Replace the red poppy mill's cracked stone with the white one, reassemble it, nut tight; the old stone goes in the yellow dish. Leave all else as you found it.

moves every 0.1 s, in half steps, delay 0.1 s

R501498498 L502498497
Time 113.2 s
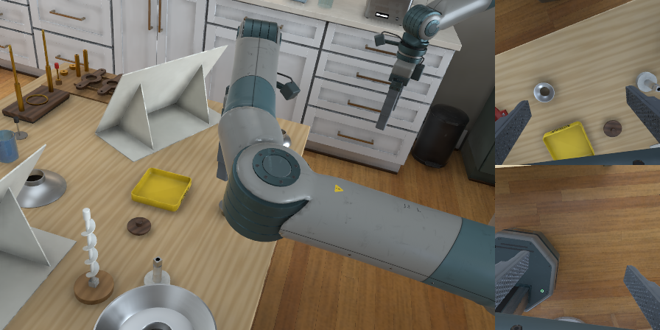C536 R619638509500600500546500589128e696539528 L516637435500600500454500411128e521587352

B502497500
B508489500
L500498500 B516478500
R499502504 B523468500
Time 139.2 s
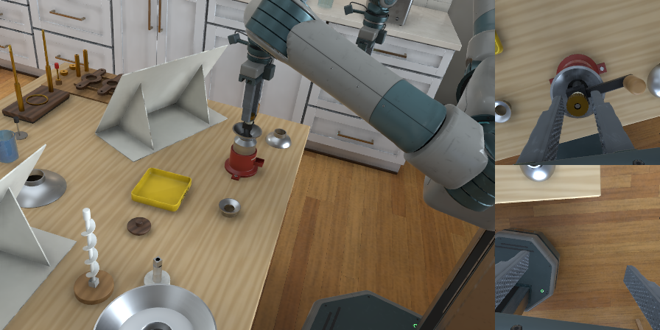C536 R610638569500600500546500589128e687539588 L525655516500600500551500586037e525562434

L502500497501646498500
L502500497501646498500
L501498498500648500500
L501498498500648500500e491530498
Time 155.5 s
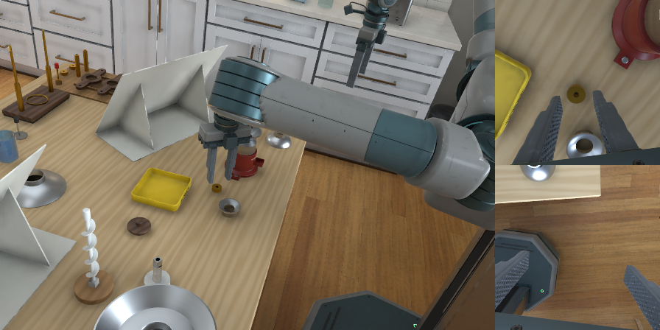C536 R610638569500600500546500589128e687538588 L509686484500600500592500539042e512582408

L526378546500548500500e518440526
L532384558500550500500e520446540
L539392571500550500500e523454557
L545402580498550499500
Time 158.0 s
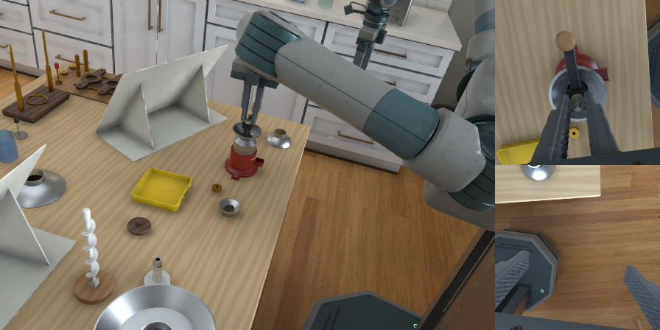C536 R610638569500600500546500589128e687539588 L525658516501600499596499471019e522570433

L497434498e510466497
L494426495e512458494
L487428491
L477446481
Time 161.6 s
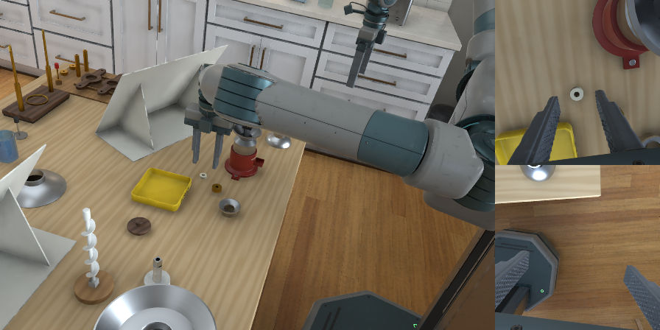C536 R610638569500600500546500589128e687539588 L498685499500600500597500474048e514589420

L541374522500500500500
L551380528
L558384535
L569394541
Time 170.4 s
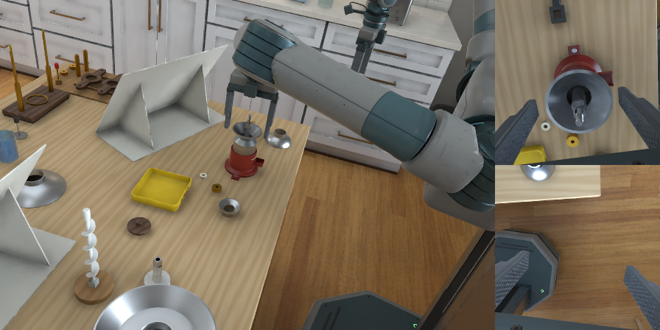C536 R610638569500600500546500589128e687539588 L525667516500600500596500474107e521574434

hold
hold
L500498497500500500460
L500498497500500500460
L500498497500500500460
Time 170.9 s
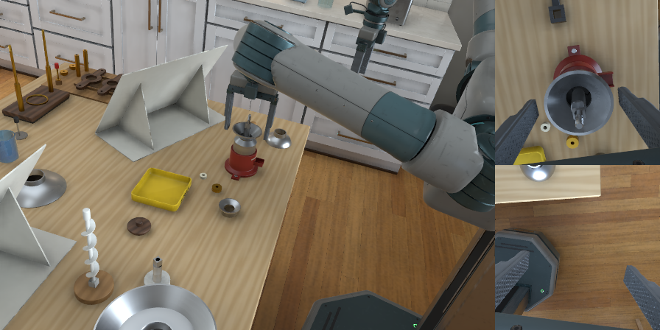C536 R610638569500600500546500589128e687539588 L525668516500600500596500474096e521575434

L500498497502500501490
L500490497502500501490
L500478497500500500490
L501454498
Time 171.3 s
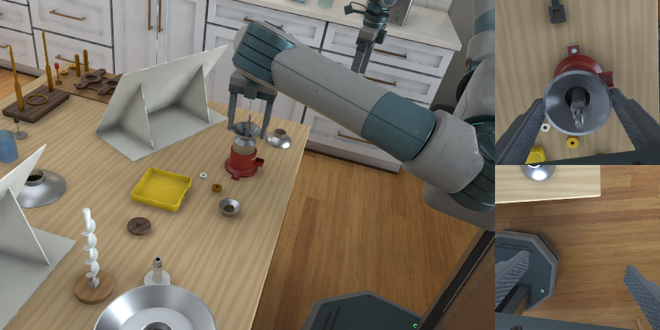C536 R610638569500600500546500589128e687539588 L525668515500600500596500474087e521575434

L501428498
L501402498502500501500
L502382497
L502374497
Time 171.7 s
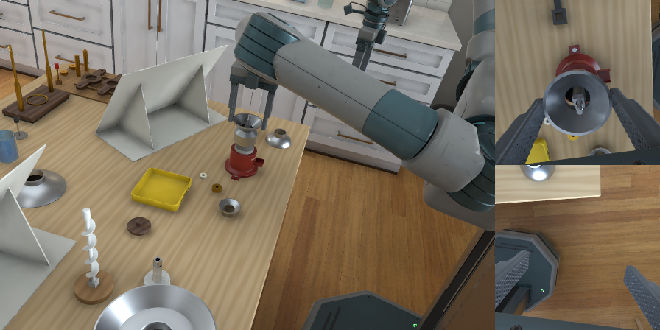C536 R610638569500600500546500589128e687539588 L525659516500600500596500474087e522570433

L502372497e521436495
L502384494500498500500e521440495
L505400489500494500500
L509428477500490500500
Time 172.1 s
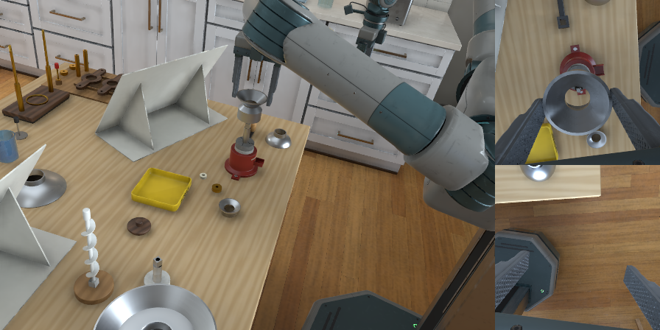C536 R610638569500600500546500589128e687539588 L525638516500600500597500474087e525559430

L515454466500490500500
L521488448500488500500
L529524430500486500500
L533556418498482499500
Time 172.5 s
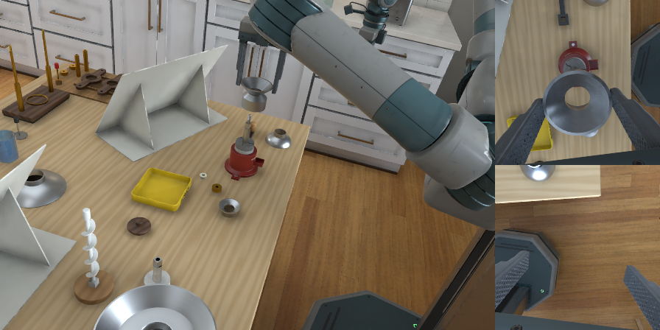C536 R610638569500600500546500589128e687538588 L527630511500600500598500479087e526553426

L534578416498480499500
L532594422500478497500e477526453
L529604430501478498500
L526610437500478500500
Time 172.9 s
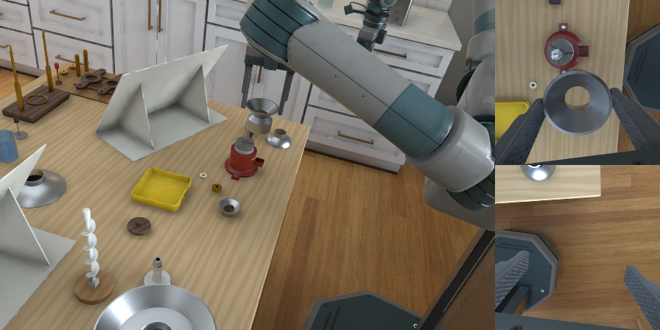C536 R610638569500600500546500589128e687539588 L532641498500600500600500490087e522555416

L525614446500478500500
L522618454498478499500
L517622463501478498500e481558506
L511622471500478500500
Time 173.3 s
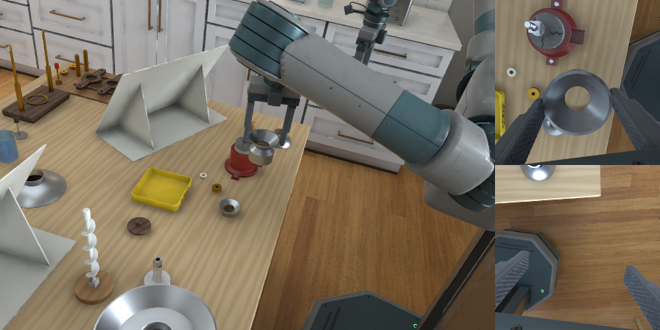C536 R610638569500600500546500589128e687539588 L536660489500600500600500503087e518561412

L510616480500480500500
L507594488500484500500
L505564494
L501536496
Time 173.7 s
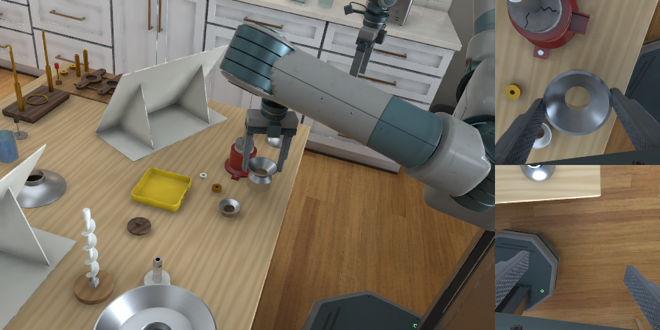C536 R610638569500600500546500589128e687539588 L537680486500600500599500515087e516571415

L501520496
L500512497
hold
hold
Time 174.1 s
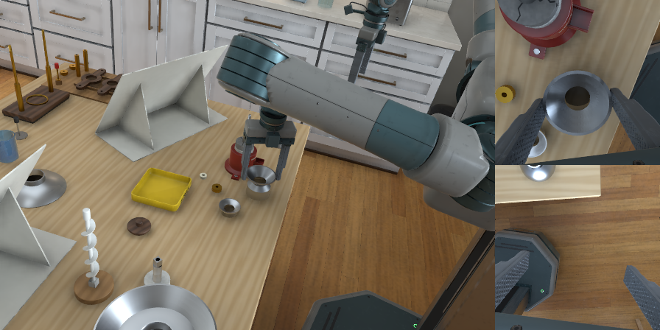C536 R610638569500600500546500589128e687539588 L537685486500600500599500516087e515575415

hold
hold
L502498497500498500515
hold
hold
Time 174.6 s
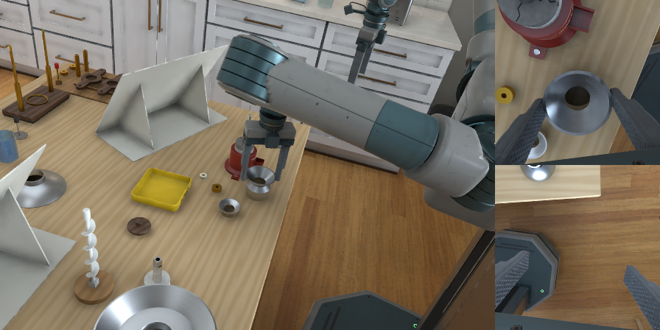C536 R610638569500600500546500589128e687539588 L537686486500600500599500517087e515575416

hold
L501488498
L501470498
L499442502500506500500
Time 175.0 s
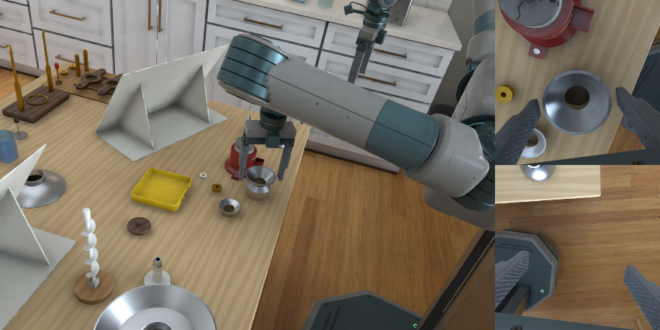C536 R610638569500600500546500589128e687539588 L537685486500600500599500517102e515575416

L495414506500516500500e511448488
L492394521500524500500
L484386538500530500500
L477390558500532500500
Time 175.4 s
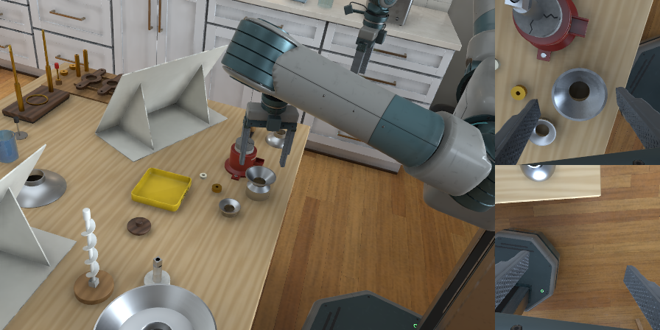C536 R610638569500600500546500589128e687539588 L536671488500600500600500508102e517568414

L470400575500534500500
L464414590500534500500
L460428602500534500500
L459452599500530500500
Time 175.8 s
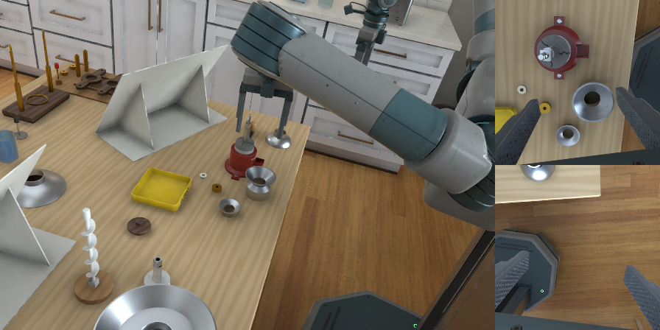C536 R610638569500600500546500589128e687539588 L531655501500600500599500489102e520562419

L465476588502526501500
L475510561502518501500
L485542534502512501500
L493564512
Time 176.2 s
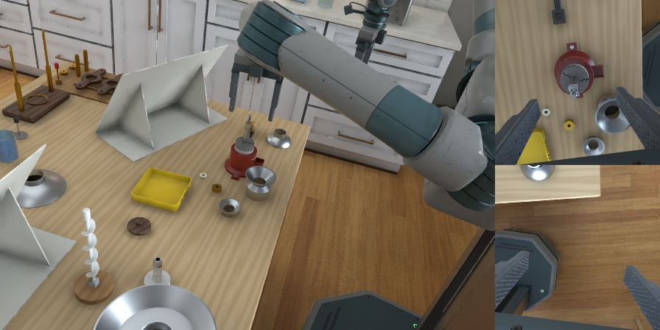C536 R610638569500600500546500589128e687539588 L526652515501600499597499475102e522565431

L499568502e495538516
L501560498e496530512
L502546497
L502530497
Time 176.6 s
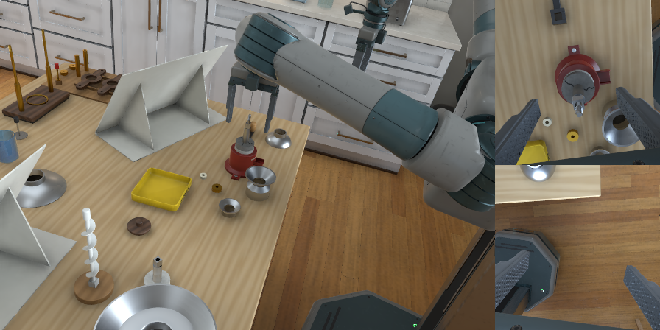C536 R610638569500600500546500589128e687538588 L525663516500600499596500474102e522571434

hold
L500504497
hold
hold
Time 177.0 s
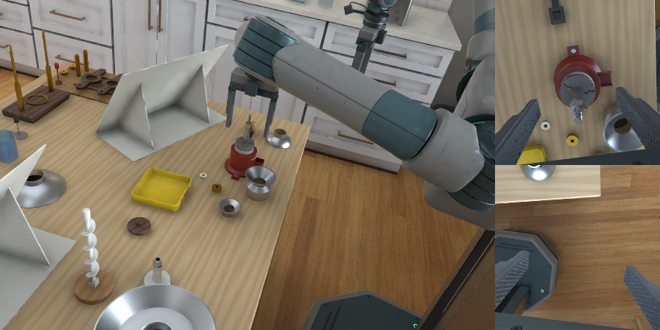C536 R610638569500600500546500589128e687538588 L525666516500600500596500474102e521573434

hold
L501498498500500500460
L501498498500500500460
L502498497500500500460
hold
L501498496502500501460
L500498497502500501460
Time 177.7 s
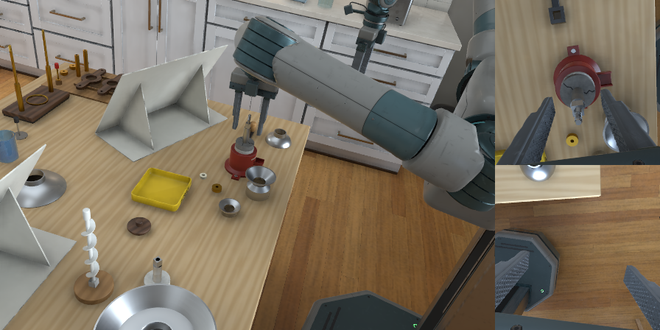C536 R610638569500600500546500589128e687538588 L525666516500600500596500474062e521573434

L500498497500500500460
L501498498500500500468
hold
hold
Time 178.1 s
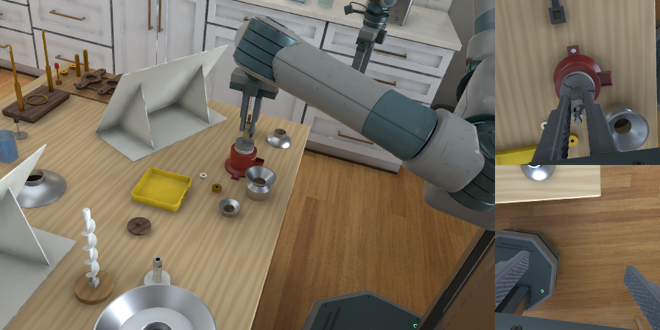C536 R610638569500600500546500589128e687538588 L525666516500600500596500474018e521573434

L500492497
L500480497
L500458497
L500434497
L500410497
L500390497
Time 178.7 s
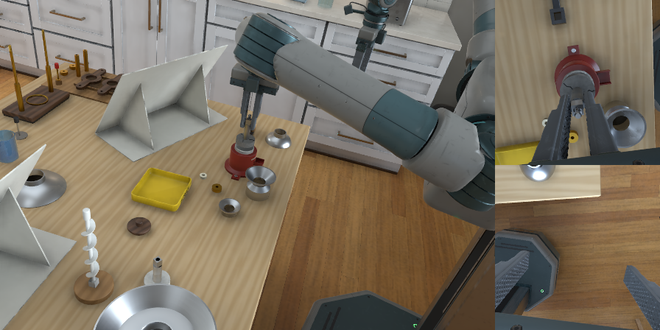C536 R610638569500600500546500589128e687538588 L525662516500600500596500473018e522570433

L500380497
L498376499
L496380495e520444493
L488388489500502500500e518448489
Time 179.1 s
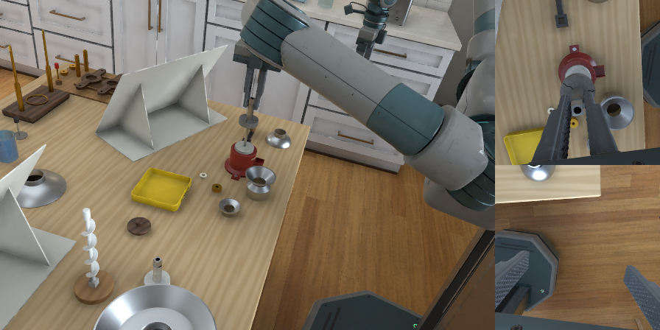C536 R610638569500600500546500589128e687538588 L525644516500600500596500474018e524562431

L472402477500506500500
L453418463500508500500
L431444445500508500500
L411472432500508500500
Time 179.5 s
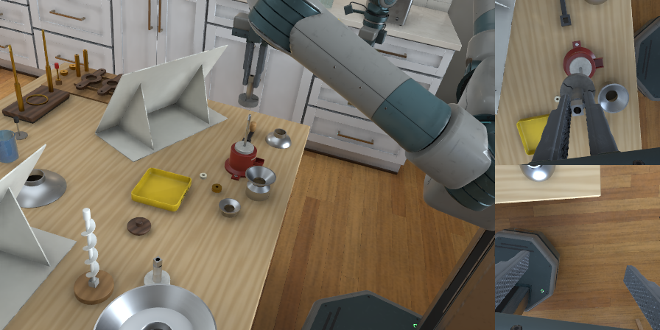C536 R610638569500600500546500589128e687538588 L521627513500600500596500471018e526554428

L401500422500510500500
L395522420500510500500
L398538420500510500500
L401550422500510500500e472542450
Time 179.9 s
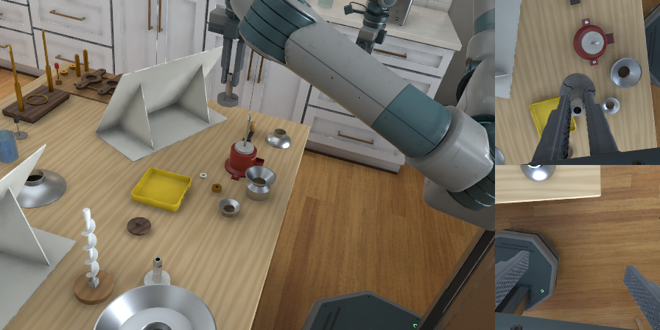C536 R610638569500600500546500589128e687539588 L506625502501600500594500466018e522556418

L406562426500510500500e475546457
L411572429499510502500
L415582433500510503500
L419590438500510503500
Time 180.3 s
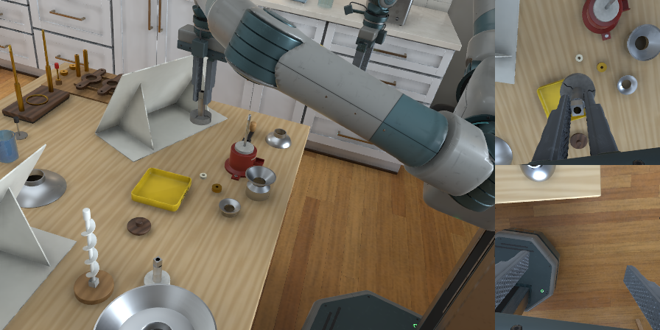C536 R610638569500600500546500589128e687539588 L490635490501600500592499461018e517564409

L427600444500510500500
L435606450500510500500
L446614455500510500500
L457618464502510501500
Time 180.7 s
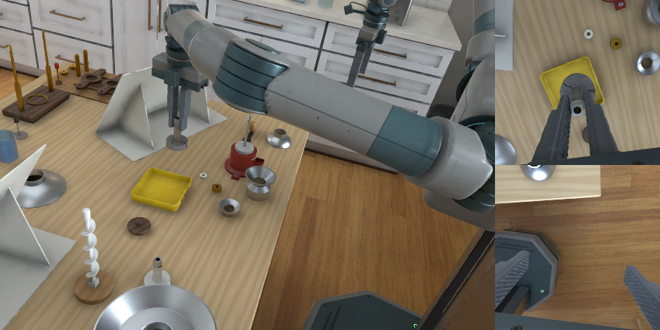C536 R610638569500600500546500589128e687539588 L477651481501600500590499456018e513574404

L470612473500510503500e489566502
L483596483500508503500e492554507
L493568490500506500500e496538512
L499538494
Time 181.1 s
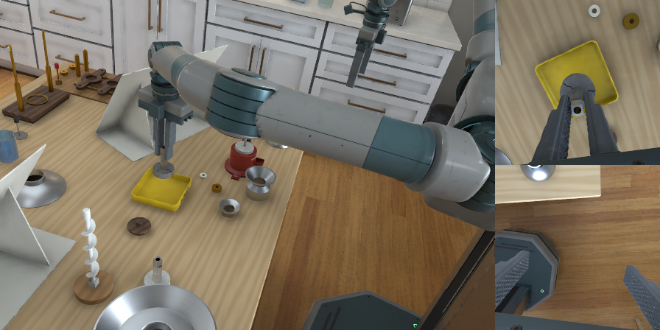C536 R610638569500600500546500589128e687539588 L471670476500600500587500451018e511585403

hold
hold
hold
hold
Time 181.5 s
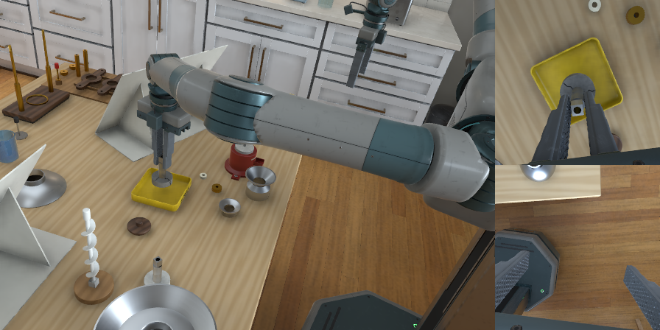C536 R610638569500600500546500589128e687539588 L470676476501600500586499449018e511588403

hold
hold
L503496500
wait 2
L501516498
L501536498
L501546498
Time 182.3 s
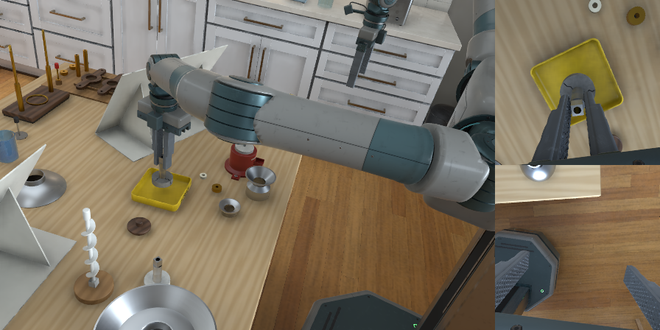C536 R610638569500600500546500589128e687539588 L470677476501600500586499449018e511588404

L501540498
L501528498
L502520497
hold
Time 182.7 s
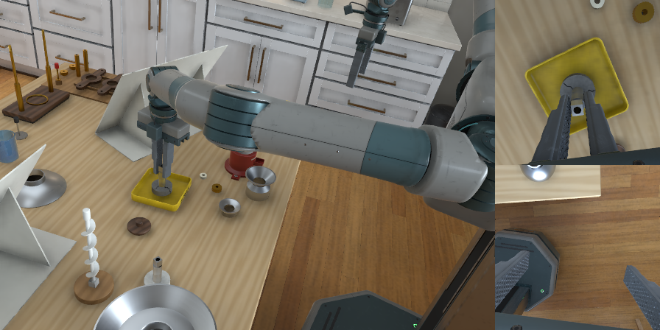C536 R610638569500600500546500589128e687539588 L470684476501600500586499449018e511592404

hold
hold
L501498498
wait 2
L501498498500500500528
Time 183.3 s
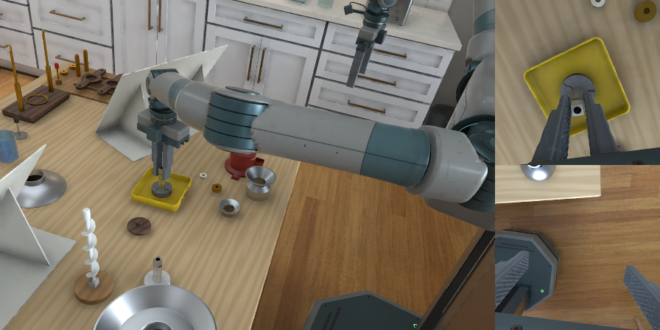C536 R610638569500600500546500589128e687539588 L470685476501600500586499449018e511593405

hold
hold
hold
L502492497
L502478497
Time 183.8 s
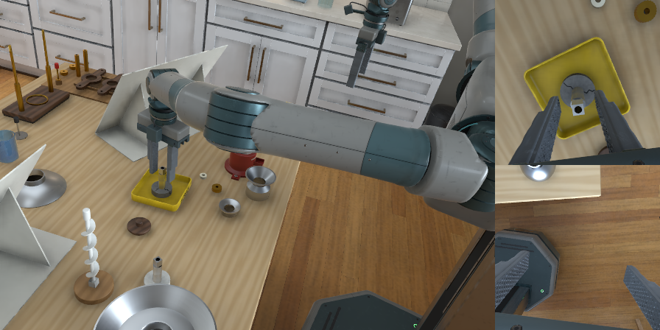C536 R610638569500600500546500589128e687539588 L470685476501600500586499449046e511593405

L502462497
L501448498
L505446484500502500500
L508452456500504500500
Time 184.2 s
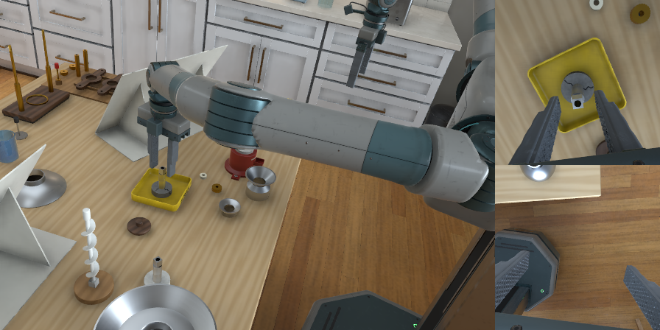C536 R610638569500600500546500589128e687539588 L470679476501600500586500449046e511591404

L509462420500508500500
L513472391500510500500
L516478373500512500500
L517482366500512500500e512484375
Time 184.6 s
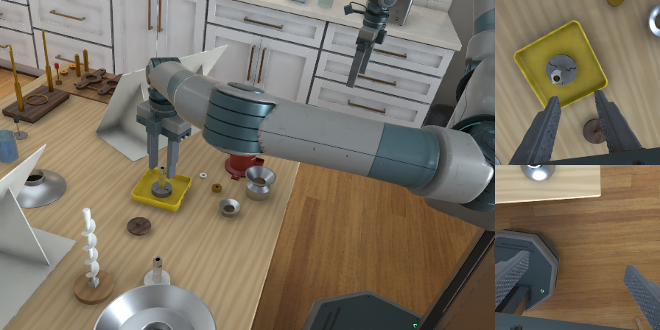C536 R610638569500600500546500589128e687539588 L472673463500600500584500446046e511586393

L518488364500514500500e518484377
L519490363500514500500
L519494363500514497500
L519496363500512497500
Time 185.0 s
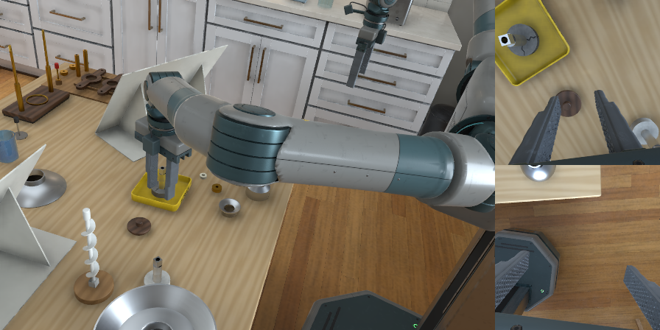C536 R610638569500600500546500589128e687539588 L474671441499600500579501439046e514583371

L519500363500512497500
L519502363498512499500
L518506364498514499500
L519512370498512499500
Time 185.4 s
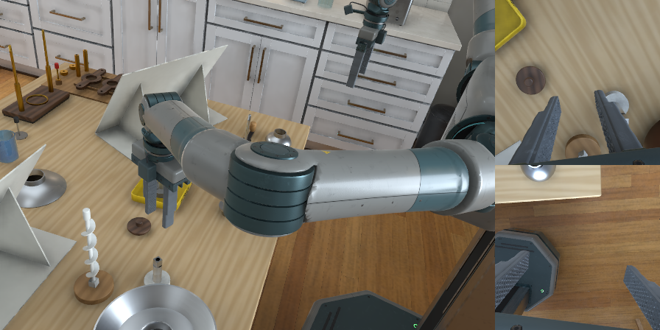C536 R610638569500600500546500589128e687539588 L477671419500600501575500434046e520584350

L516518387500512500500e545514419
L512524412500508500500
L509522444500506500500
L507516470
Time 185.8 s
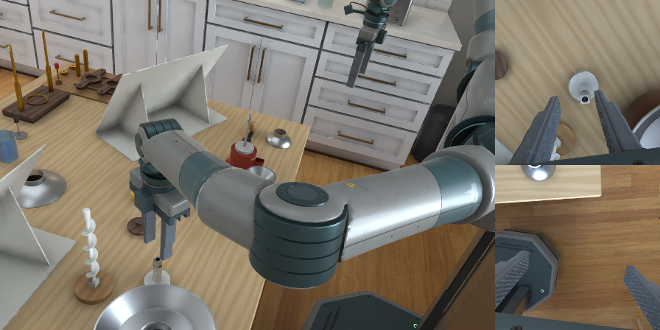C536 R610638568500600500546500589128e687539588 L479675401500600501571501429046e528587335

L504506488
L502500497
hold
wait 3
L502498501
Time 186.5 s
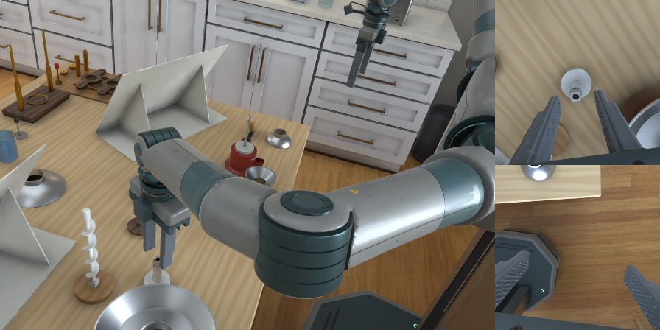C536 R610638568500600500546500589128e687539588 L480676399500600500570500429046e530588333

hold
L502498501
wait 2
L500524503
L501548506500502500500
L501558506
L500548503
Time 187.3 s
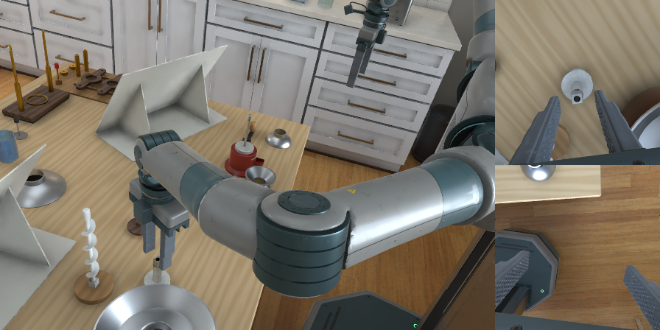C536 R610638568500600500546500589128e687539588 L480679399500600500570500429046e529589334

L502528501
hold
hold
L503500500
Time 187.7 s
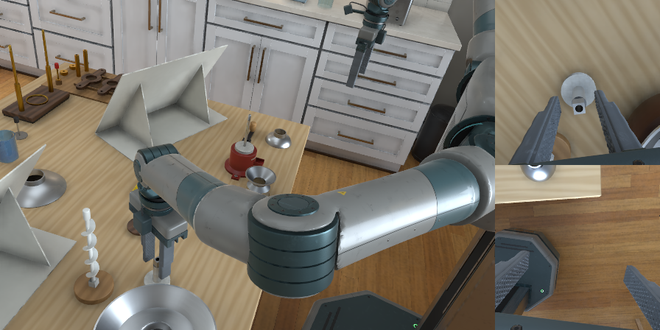C536 R610638568500600500546500589128e687539588 L479686400501600500570500428046e528591335

hold
hold
hold
L500498500500500500460
L500498500500500500460
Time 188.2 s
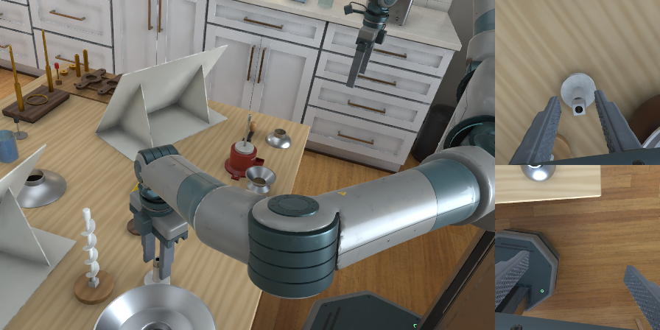C536 R610638568500600500546500589128e687539588 L479686400500600500570500428046e528591335

L502498501500500500462
L503498500
L503496500
L503490500
L503480500
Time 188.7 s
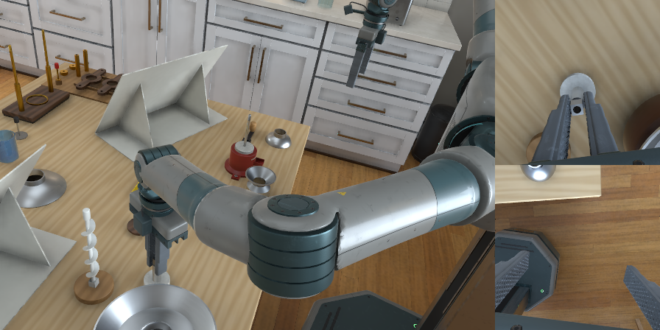C536 R610638568500600500546500589128e687539588 L479686400500600500570500428018e528591335

L502466501
L502452501
L506426512499496502500
L511404528500490500500e497462510
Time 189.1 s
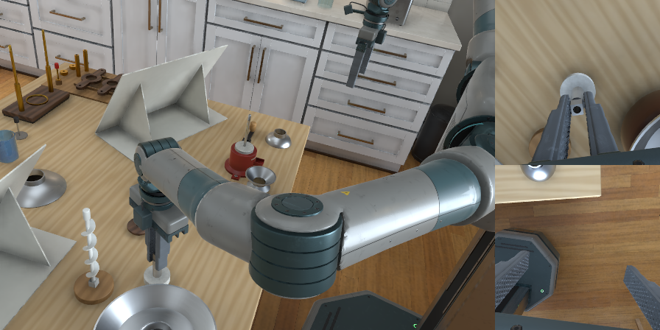C536 R610638568500600500546500589128e687539588 L479681400500600500570500428018e528590334

L523392554500486500500e491454523
L532392575500486500500e482446541
L540404594500486500500
L543414606500484500500
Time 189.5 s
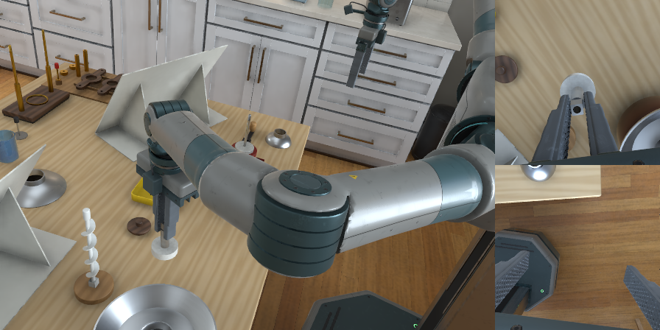C536 R610638568500600500546500589128e687539588 L483665409500600500575500433018e528584336

L546426613500484500500
L548434617500484500500
L551440620500486500500e468454594
L552446622500484500500e471454597
